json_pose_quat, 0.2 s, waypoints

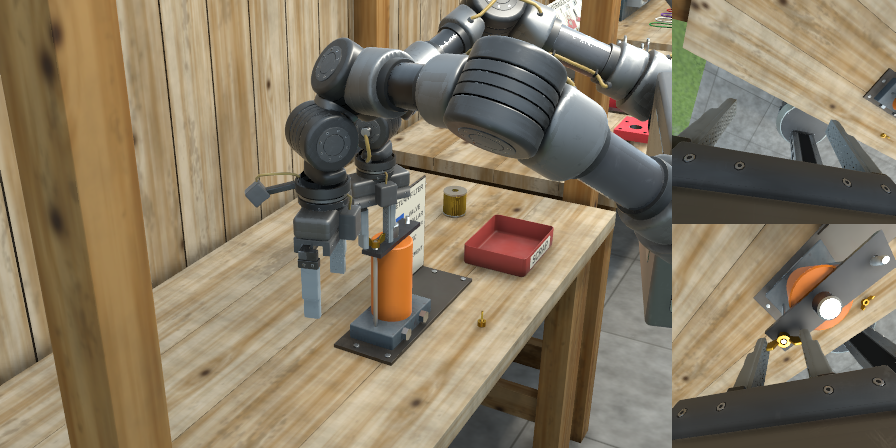R 566 -38 218, -1 1 -100, -72 -70 0, 39. L 548 333 331, 0 0 -100, 0 -100 0, 110. Base. Camera 256 1306 905, 25 -87 -43, -96 -26 -2
{"right": {"position": [0.566, -0.038, 0.218], "rotation": [0.001, -0.921, 0.390, 0.004], "gripper": 0.039}, "left": {"position": [0.548, 0.333, 0.331], "rotation": [0.000, 1.000, 0.000, 0.000], "gripper": 0.110}, "base": [0.000, 0.000, 0.000]}

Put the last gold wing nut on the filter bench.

{"right": {"position": [0.567, -0.038, 0.221], "rotation": [0.001, -0.983, 0.182, 0.000], "gripper": 0.029}, "left": {"position": [0.549, 0.333, 0.331]}}
